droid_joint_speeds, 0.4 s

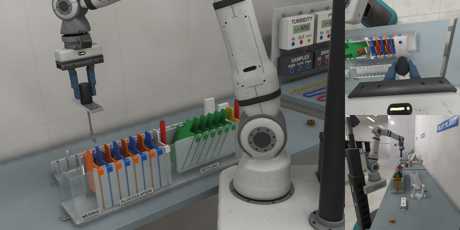R joints 5 8 99 0 74 45, 512 -36 1128, -2 0 -100, 76 65 -1, 32. Torso joints 461. Base. Camera 138 931 1422, 14 -93 -35, -99 -13 -7

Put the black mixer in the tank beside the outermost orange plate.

[-0.22, 0.25, 0.10, 0.00, -0.35, 0.22, 1.00, 0.000, 0.000, 0.000, 0.000]
